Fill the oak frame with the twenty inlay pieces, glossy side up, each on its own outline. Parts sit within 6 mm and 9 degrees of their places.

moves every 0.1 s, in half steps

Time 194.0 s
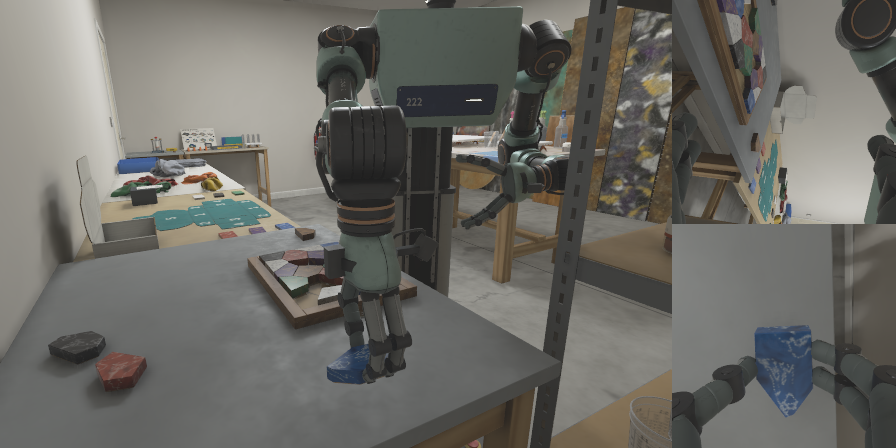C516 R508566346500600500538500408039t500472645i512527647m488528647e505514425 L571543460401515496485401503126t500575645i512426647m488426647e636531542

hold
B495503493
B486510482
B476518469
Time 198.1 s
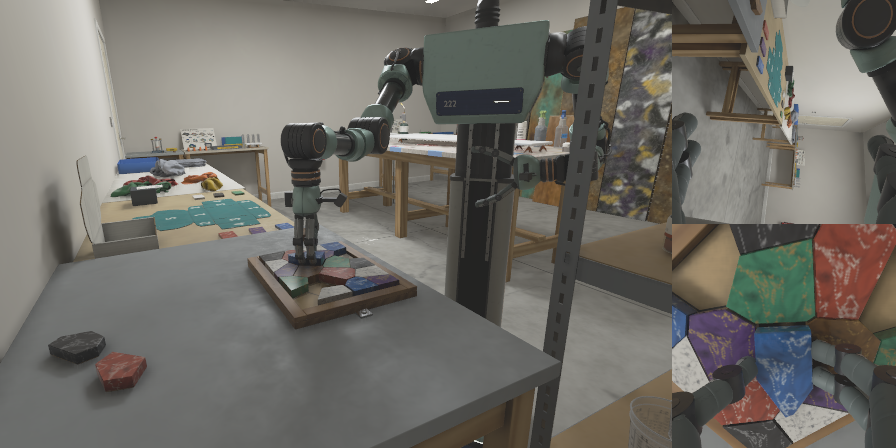C516 R484571443500600500486500401039t500472645i512527647m488528647e522514513 L597543510412515545489401510126t500575645i512426647m488426647e693531549

R501504503
hold
R501500503
hold
hold
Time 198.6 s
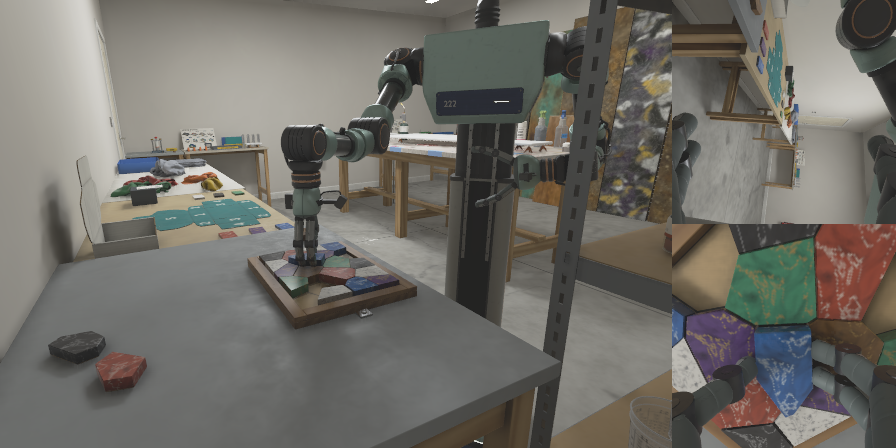C516 R484572443500600500486500401039t500472645i512527647m488528647e522514513 L597543510412515546489401510126t500575645i512426647m488426647e693531549

Rt500508498i500493498m500493498
R501500503t500503500i500498500m500498500
Rt500499500i500501500m500501500
R501496503t500498500i500502500m500502500
R501488503t500497500i500504500m500504500
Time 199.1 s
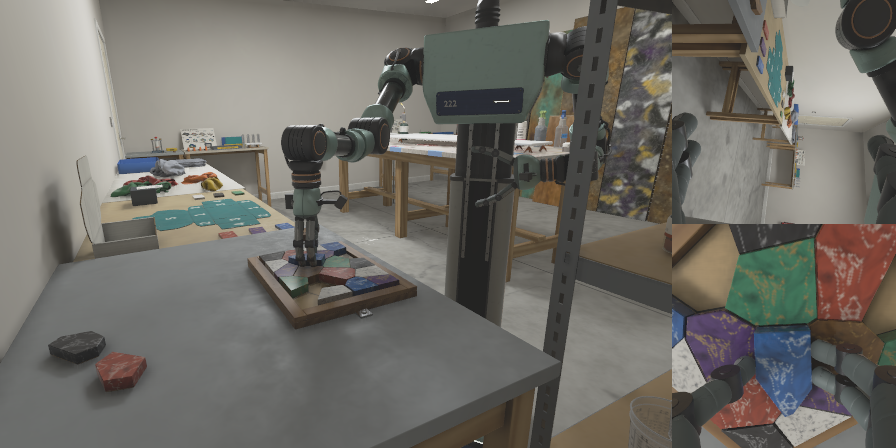C516 R484572443500600500486500401042t500470646i512528647m488529647e522514513 L597543510412515546489401510126t500575645i512426647m488426647e693531549

R500476504500498500500t500496500i500505500m500505500
R494474517500484500500t500491500i500509500m500509500
R487478536500468500500m500507500
R480488561500448500500
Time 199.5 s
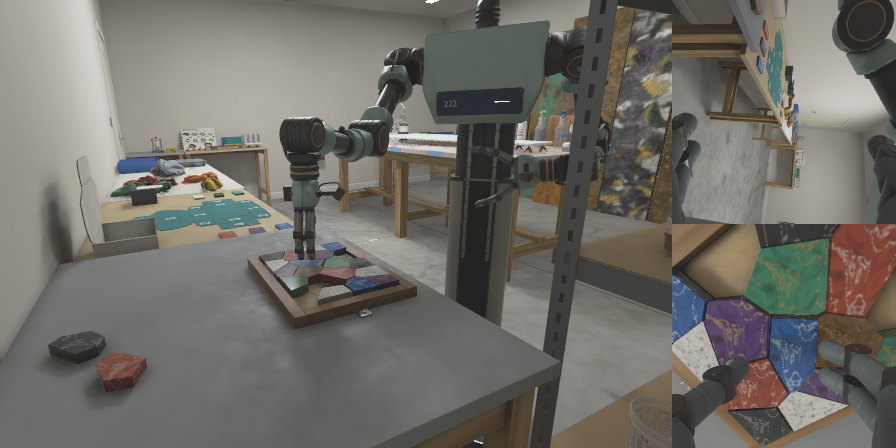C516 R483568446500600500497500400057t500462646i512536647m488537647e521517516 L597543510412515546489401510126t500575645i512426647m488426647e693531549

R476494579500432500500
R472498593500422500500
R474498596500416500500
R479498601500414500500
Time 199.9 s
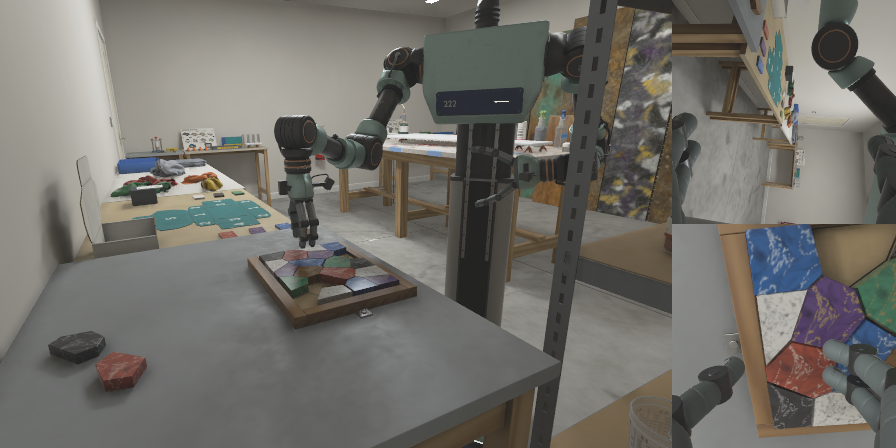C516 R478567464500600500548500412060t500461646i512538647m488538647e518527530 L597543510412515546489401510126t500575645i512426647m488426647e693531549

R485498601500412500500
R490500601500414500500
R492500600502414501500
R496498602502414501500
